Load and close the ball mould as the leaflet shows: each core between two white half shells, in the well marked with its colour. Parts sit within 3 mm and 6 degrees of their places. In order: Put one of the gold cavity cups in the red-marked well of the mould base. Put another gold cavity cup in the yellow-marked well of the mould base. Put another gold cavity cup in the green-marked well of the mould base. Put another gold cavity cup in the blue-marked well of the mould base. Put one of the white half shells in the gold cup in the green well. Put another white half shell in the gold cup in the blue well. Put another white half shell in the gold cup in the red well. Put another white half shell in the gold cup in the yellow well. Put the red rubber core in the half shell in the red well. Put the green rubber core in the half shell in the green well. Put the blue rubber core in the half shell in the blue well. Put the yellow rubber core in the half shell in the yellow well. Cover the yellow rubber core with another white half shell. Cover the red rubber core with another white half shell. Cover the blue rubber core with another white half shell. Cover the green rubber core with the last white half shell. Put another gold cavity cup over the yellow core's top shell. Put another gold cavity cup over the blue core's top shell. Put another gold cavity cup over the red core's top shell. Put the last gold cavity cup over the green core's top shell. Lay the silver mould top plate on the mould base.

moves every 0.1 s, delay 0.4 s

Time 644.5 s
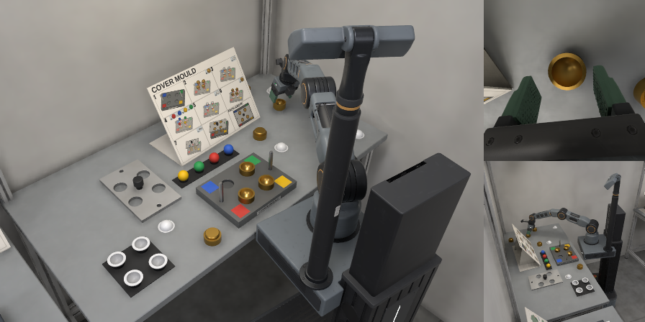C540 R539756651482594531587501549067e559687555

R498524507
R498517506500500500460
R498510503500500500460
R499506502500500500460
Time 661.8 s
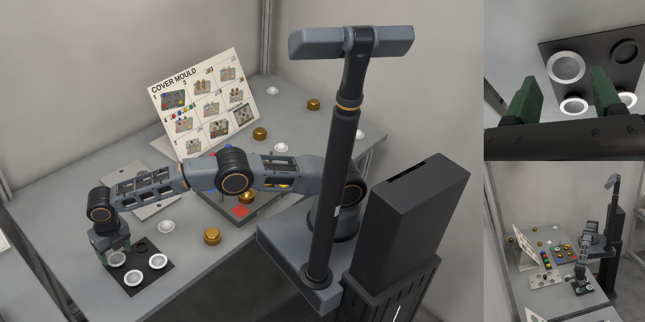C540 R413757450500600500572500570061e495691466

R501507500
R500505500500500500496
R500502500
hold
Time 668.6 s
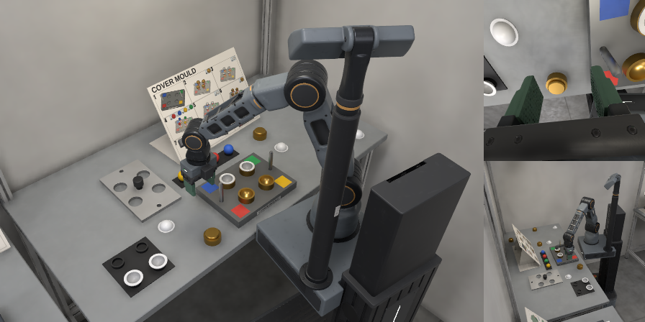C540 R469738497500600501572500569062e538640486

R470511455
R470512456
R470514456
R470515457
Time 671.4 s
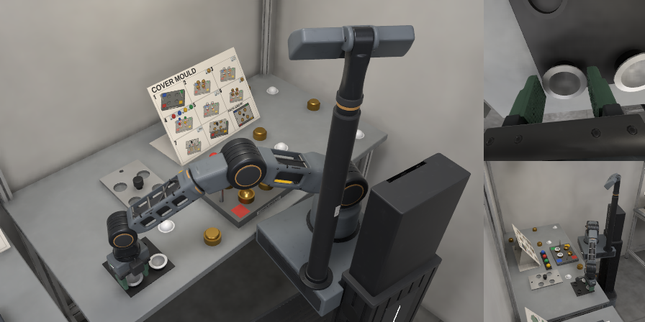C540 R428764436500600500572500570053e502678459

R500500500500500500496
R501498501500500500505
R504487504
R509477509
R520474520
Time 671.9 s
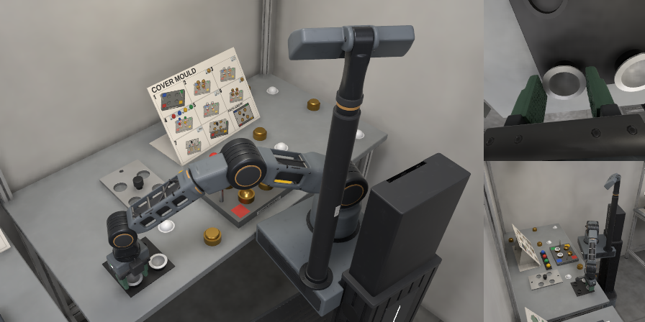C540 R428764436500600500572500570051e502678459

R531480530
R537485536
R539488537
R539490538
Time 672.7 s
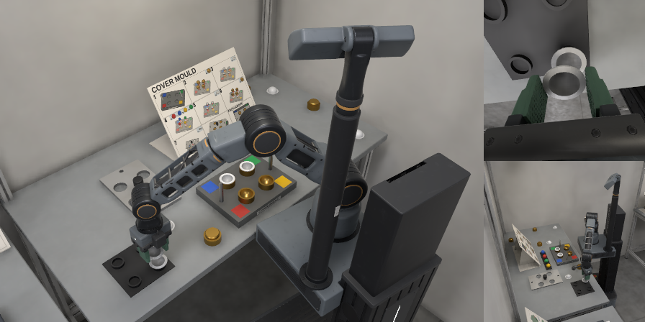C540 R444752451500600500572501570050e514657468

R539495539
R539496539
R539497538
R539497538
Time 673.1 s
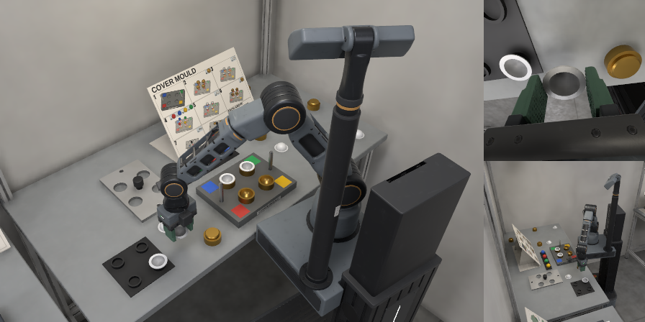C540 R460749467500600499572500570050e526647475

R539498539501501500500
R539499539
R539500539
R538501538
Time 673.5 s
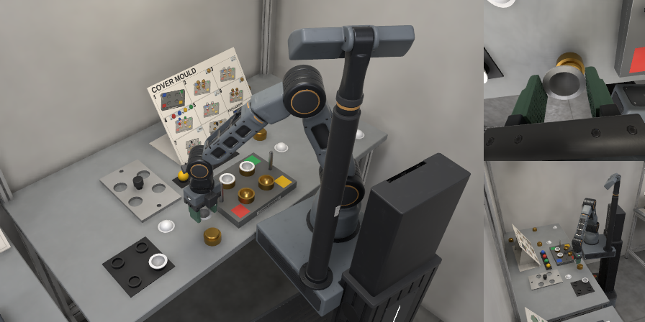C540 R476747483500600499572501570050e538640482

R536502536
R530505530
R522507522
R511505512
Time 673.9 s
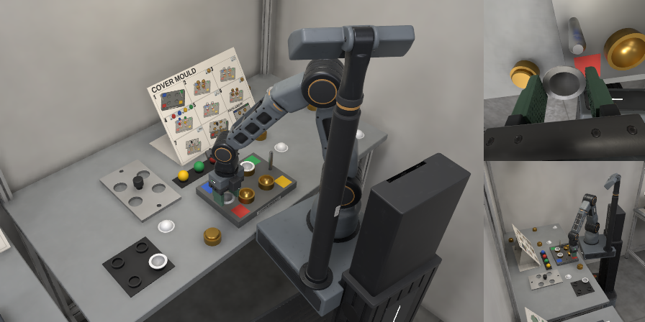C540 R492747499499600499572501569050e550636485

R503502505
hold
hold
hold
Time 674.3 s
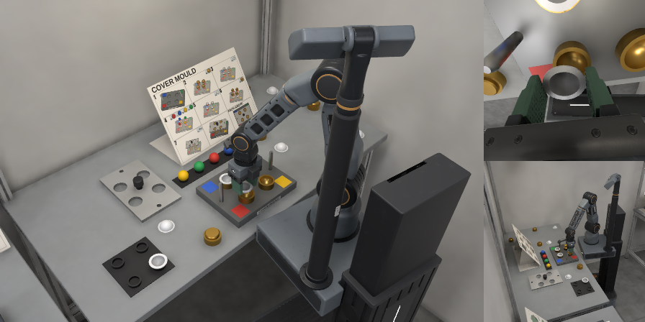C540 R504749511499600499572501569050e556635487

hold
R500508500
R500516500500499500500
R500517500
R501513500
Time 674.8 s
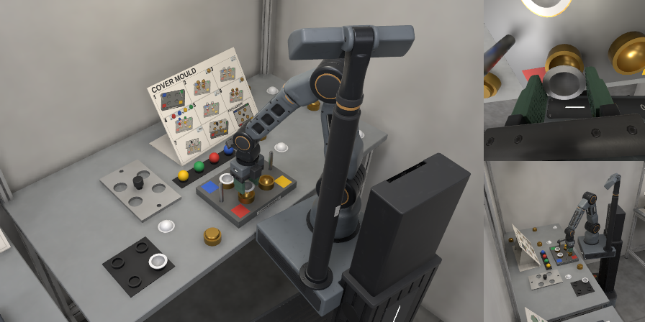C540 R505749512500600500572500569050e555635488

R501509500
R500505501500500500511
hold
R500500500
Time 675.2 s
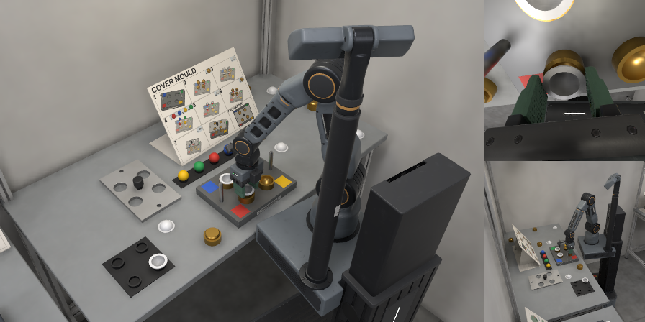C540 R505754512500600500572500570050e551636490

hold
hold
hold
hold
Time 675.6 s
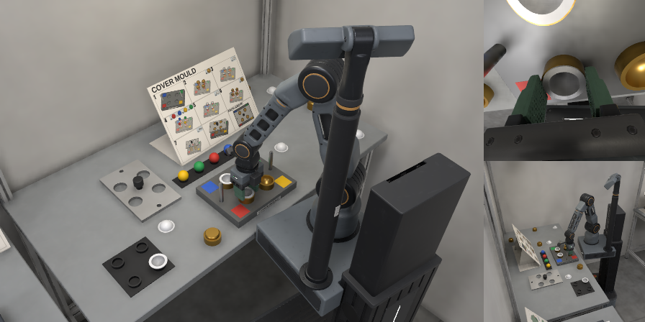C540 R505757512500600500572500570050e549637491

hold
R496487496
R490476490
R478477478
R468487468
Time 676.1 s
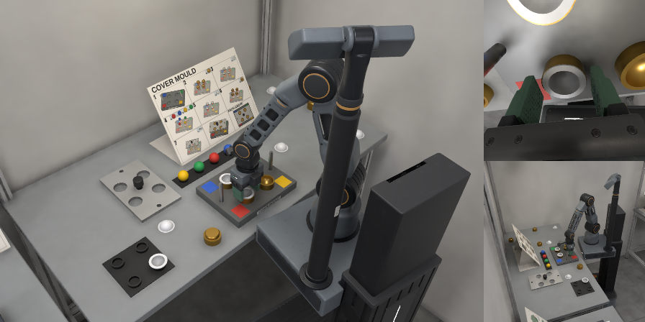C540 R505757512500600500572500570061e549637491

R461494462
R460497460
R460500460
R460502460
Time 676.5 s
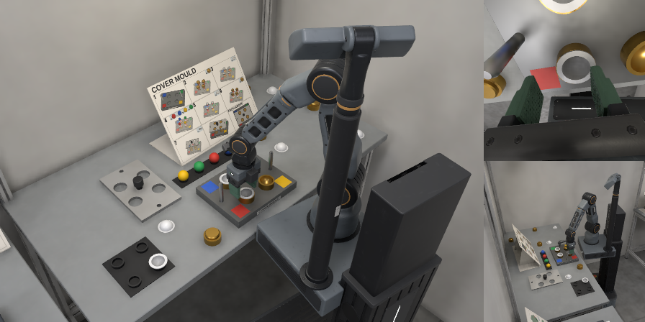C540 R501749508500600500572500570061e553635487

R460503460
R460504460
R460505461
R460506461
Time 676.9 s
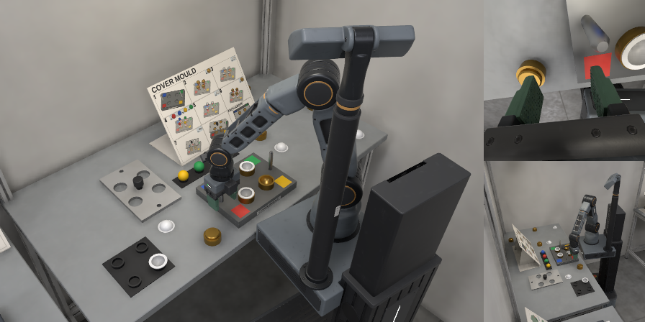C540 R485748492500600501572499570061e544637484

R460507461
R461508461
R461510461
R463512463
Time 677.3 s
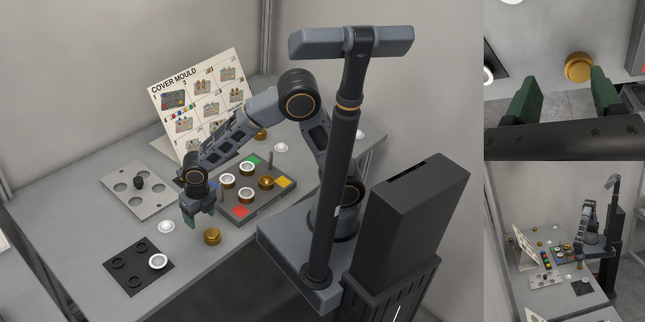C540 R469749475500600501572499570061e532643479

R469514470
R478513479
R488509489
hold
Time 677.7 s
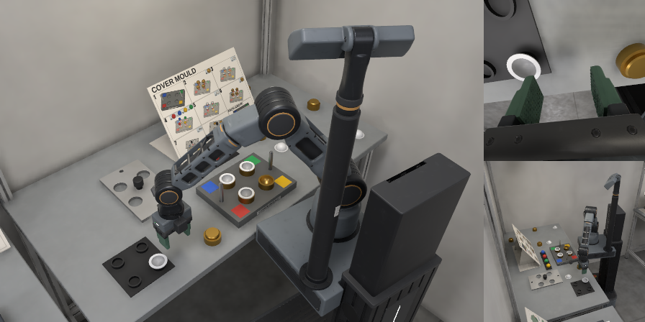C540 R453752459500600501572499570061e520652472

hold
R501500501500501500500
hold
hold
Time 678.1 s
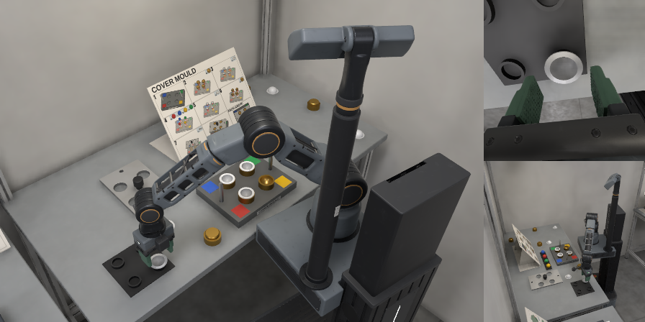C540 R443757449500600501572499570061e512660467

R500508501
R500515502499499500500
R500515502
R500510501500500501496
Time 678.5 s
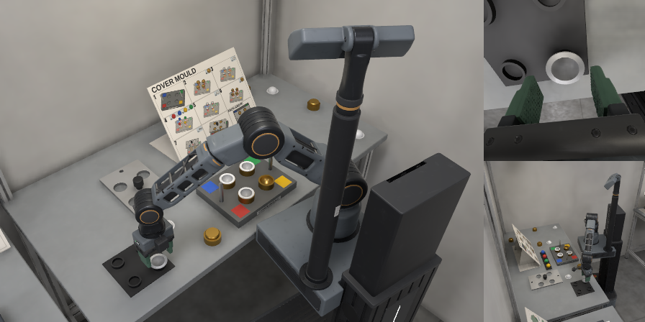C540 R443757449500600501572499569061e512660466

R500507500
R500505500500500500496
R500502500499500500496
R500500500500500500496
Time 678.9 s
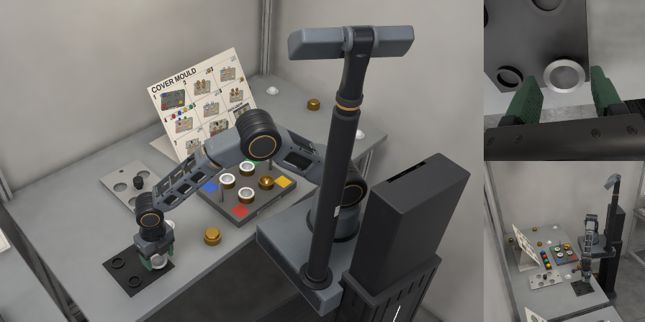C540 R443762450500600500572500570061e510662467

R500500500500500500496
R500500500500500500496
hold
R500500500500500500496
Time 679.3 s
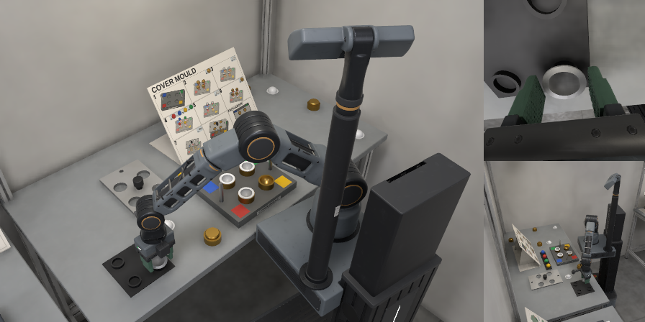C540 R443764450500600500572500569056e510663466

R500500500500500500505
hold
hold
R505490505
R512480512500500500505
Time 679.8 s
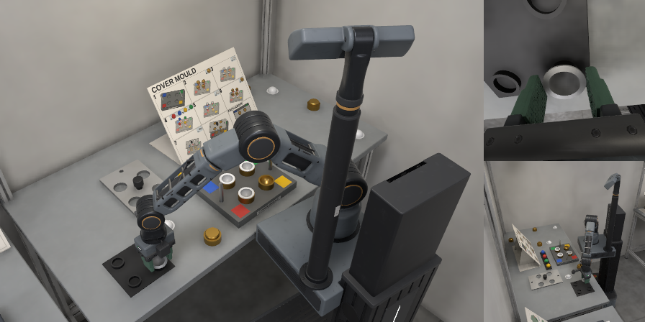C540 R443764450500600500572500569051e510663466

R524479523
R533485532
R538489537
R539491538
R539492538
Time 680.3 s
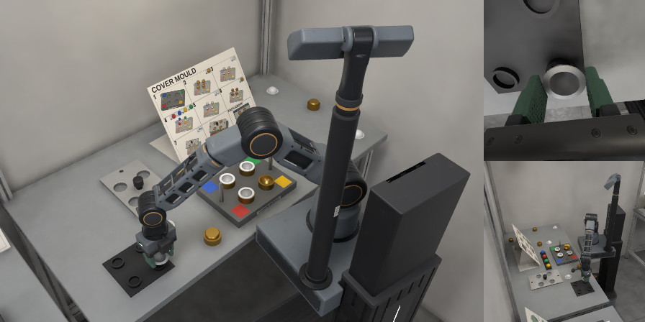C540 R445760452500600500572501570050e512659468

R539493538
R540493539
R540493539
R540494539
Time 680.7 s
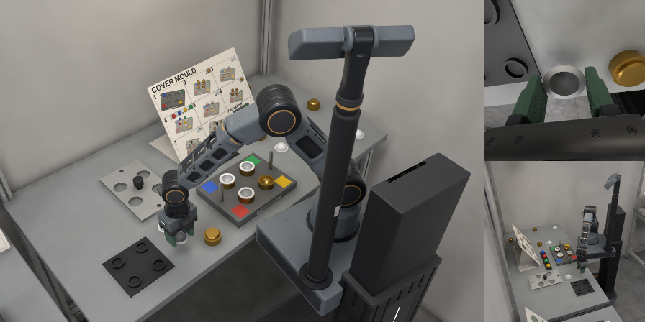C540 R460755466499600499572501569050e523648475

R539494538
R539495539
R539495539
R539495539
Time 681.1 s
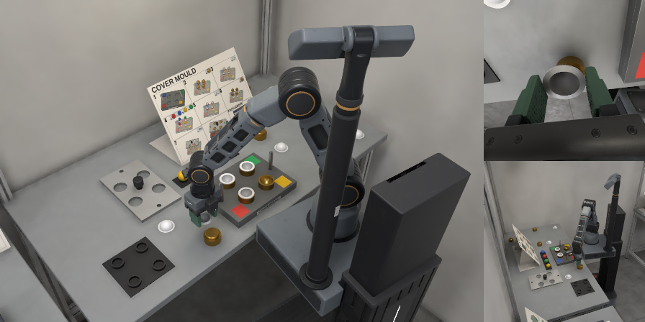C540 R476751483499600499572501569050e536641482

R540496539
R540497539501500499500
R540497539
R539498538
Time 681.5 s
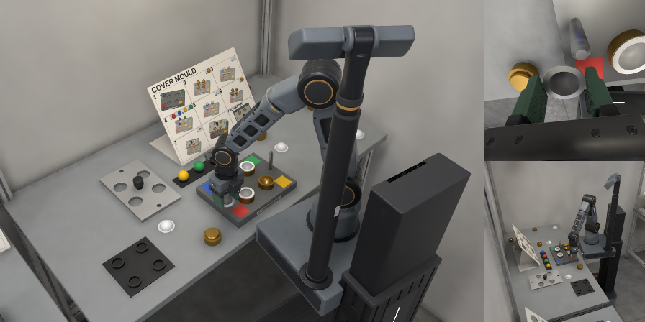C540 R492749498499600499572501570050e548636486

R538500537
R531503531
R522505523501500499500
R512504512
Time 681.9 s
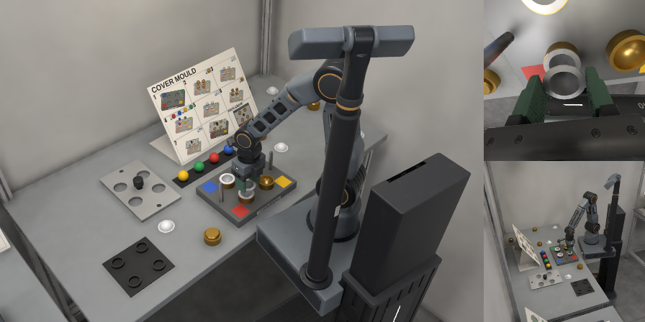C540 R508748515499600499572501570050e558634487

R504502505
R500500501501500500500
hold
R500500500
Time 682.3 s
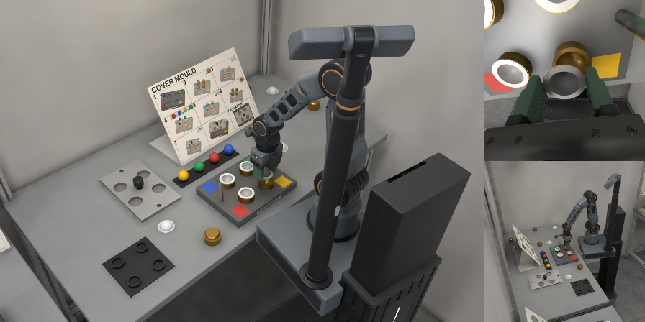C540 R521748527500600499572501570050e561634489

R500502500
R500509500
R500515499
R499516500
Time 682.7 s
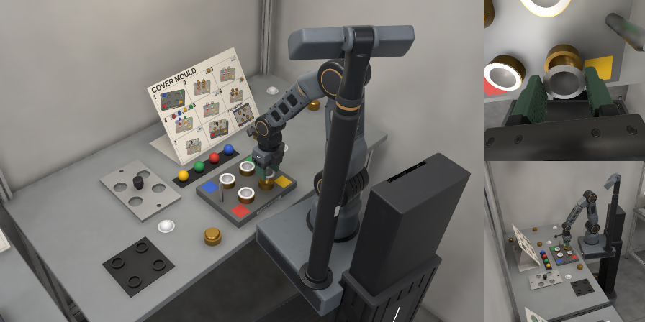C540 R522749528500600500572500570049e561634489

R500513500
R500509500
R500505500500500500512
R500502500
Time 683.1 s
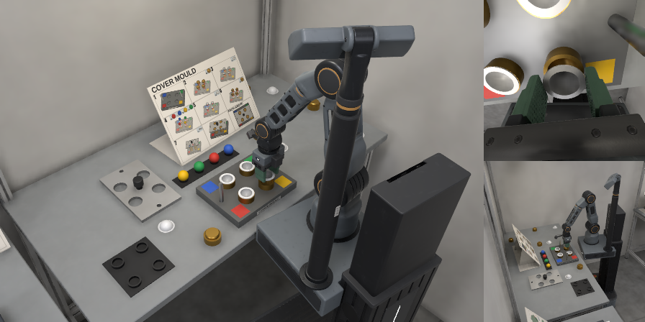C540 R522752528500600500572500570049e559635491

hold
hold
hold
hold
